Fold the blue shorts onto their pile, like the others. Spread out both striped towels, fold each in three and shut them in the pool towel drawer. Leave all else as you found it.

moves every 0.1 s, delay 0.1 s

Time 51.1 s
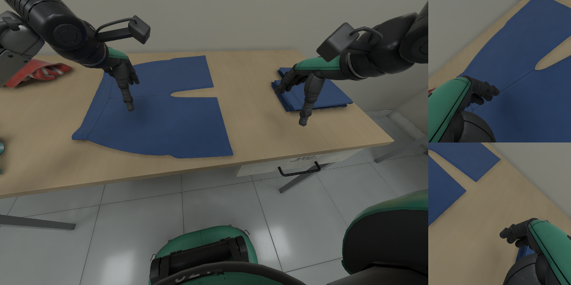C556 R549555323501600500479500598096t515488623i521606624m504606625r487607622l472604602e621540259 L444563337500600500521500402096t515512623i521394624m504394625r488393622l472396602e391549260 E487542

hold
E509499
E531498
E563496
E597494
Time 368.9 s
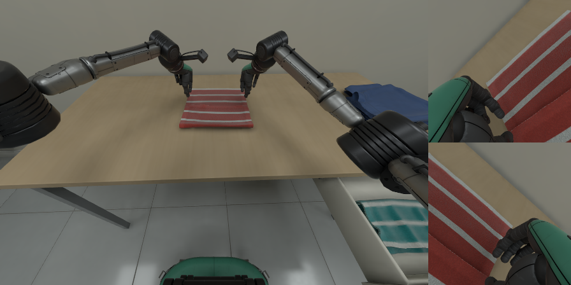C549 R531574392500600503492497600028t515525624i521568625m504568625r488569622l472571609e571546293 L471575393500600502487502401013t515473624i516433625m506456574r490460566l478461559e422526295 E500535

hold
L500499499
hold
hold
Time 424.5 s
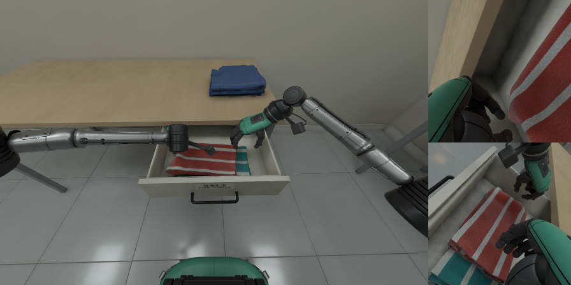C549 R528600339499600500400499501061t515509624i521585626m504585625r487586622l473588609e596564272 L459610343456590505492501400004t515467624i516439625m507456574r490460566l479461559e403539286 E500535

L499511500500498501500t499504501i499497501m500500501r500500501l500500501
L499511499t500498500i500501500
L499512499t500504501i500497501
L499513500i500498501
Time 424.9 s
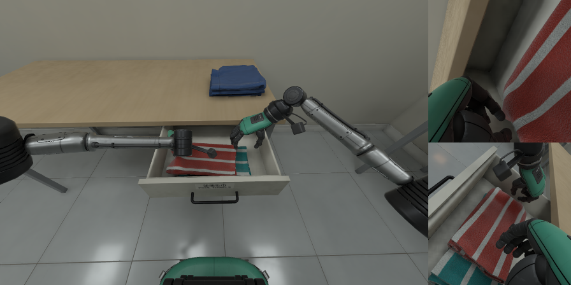C549 R528600339499600500400499501061t515509624i521585626m504585625r487586622l473588609e596564272 L458615343453588503496502400004t515466624i516439625m506457574r490460566l479461559e405542287 E500535

L500513500e504503502
L499512500
L499511500
L499512499
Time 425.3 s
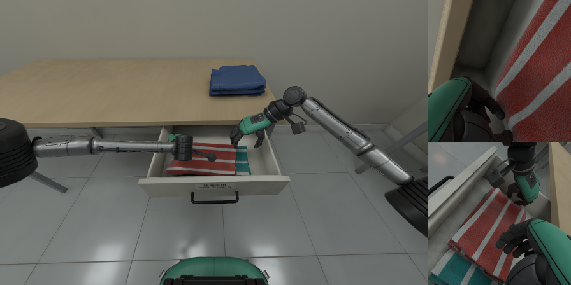C549 R528600339499600500400499501061t515509624i521585626m504585625r487586622l473588609e596564272 L458620343453588504496502400007t515469624i516437625m506456574r490460566l479461559e406543287 E500535

L499511500
L498510500i499500500
L498508499
L498506499
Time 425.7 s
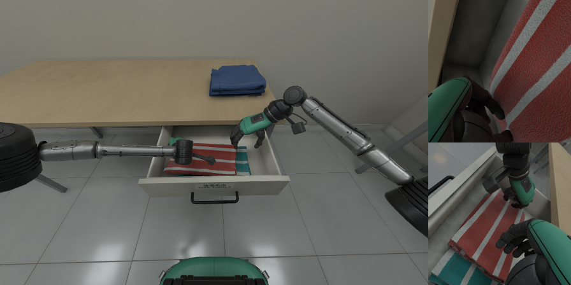C549 R528600339499600500400499501061t515509624i521585626m504585625r487586622l473588609e596564272 L458625343454589504496502400007t515469624i515437625m506456574r490460566l479461559e407546287 E500535

L499504500
hold
hold
hold
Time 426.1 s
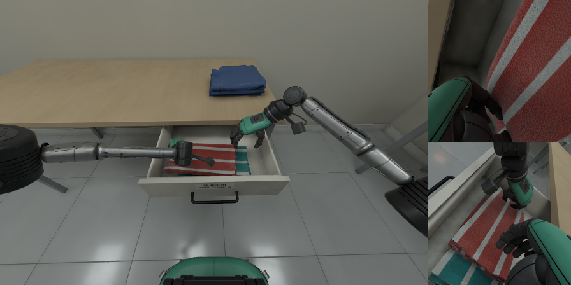C549 R528600339499600500400499501061t515509624i521585626m504585625r487586622l473588609e596564272 L457626343454588504496502400007t514469624i515437625m506456574r490460566l479461559e407546287 E500535

L498499499t501501501
L497497499
L497495500
L498491500t501504500i499498500
L500483500t501504500
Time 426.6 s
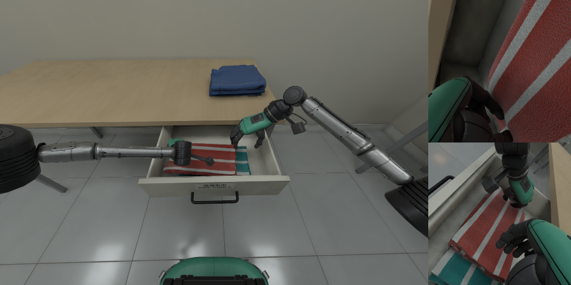C549 R528600339499600500400499501061t515509624i521585626m504585625r487586622l473588609e596564272 L456625343454589504495502400007t515469625i515437625m506456574r490460566l479461559e405545286 E500535

L502475500i500498500e497487501
L504468500t500502500i500497500e497483501
L503464500e495483500
L501464499500501498500t500504500i500495500e490484496
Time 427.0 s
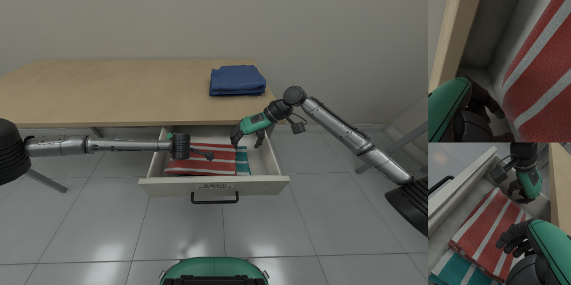C549 R529600339499600500400499501061t515509624i521585626m504585625r487586622l473588609e596564272 L457616343454589504495502400012t516473625i515435625m506456574r490460566l479461559e404541286 E500535

L498465497500501494500t500501500i500498500e483485491
L495464496500502490500t500506500i500494500e476485484
L493465495500504488500t500502500i500498500e472487479
L492465495501505487500t500507500i500494500e471488475
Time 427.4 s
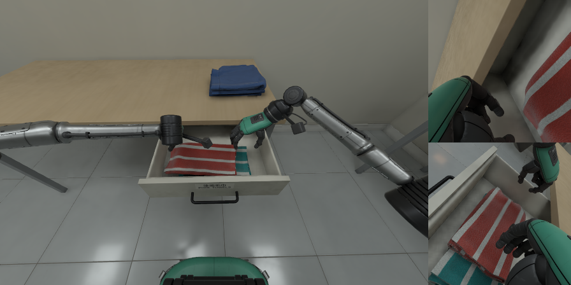C549 R528600339499600500400499501061t515509624i521585626m504585625r487586622l473588609e596564272 L456599342463593505493503400019t515477625i515429626m506456574r490460566l479461559e394533280 E500535

L492466494501504487500t500501500i500499500e472490473
L489466493501504488500t500506500i500494500e473490470
L485467493501505489500t500501500i500499500
L481468492502506489500t500507500i500494500
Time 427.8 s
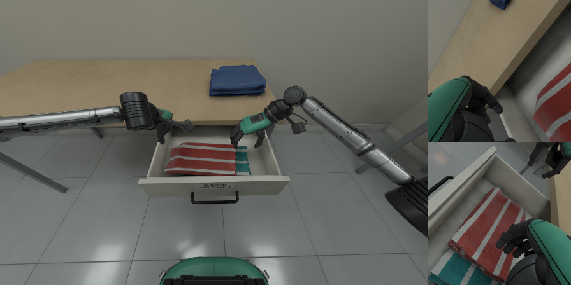C549 R528600339499600500400499501061t515509624i521585626m504585625r487586622l473588609e596564272 L453585339481598509487506401026t515481625i515425626m506456574r490460566l479461559e382529267 E500535

L478468492502506489500t500501500i500499500
L477470492502505490500t500506500i500494500
L477473493501505491500t500501500i500499500
L481478494501505493500t500507500i500494500
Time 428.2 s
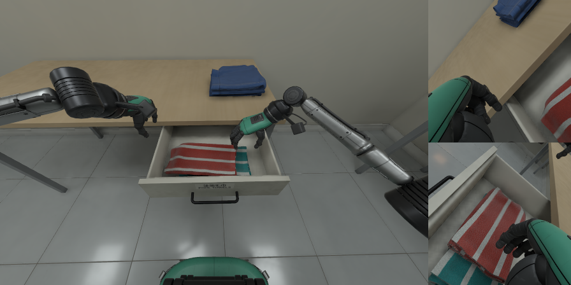C549 R528600339499600500400499501061t515509624i521585626m504585625r487586622l473588609e596564272 L446573337495599512481511402031t515485625i515422626m506456574r490460566l479461559e375528254 E500535

L485484495501503495500t500509500i500491500
L492492497
L497497499500501499500
hold
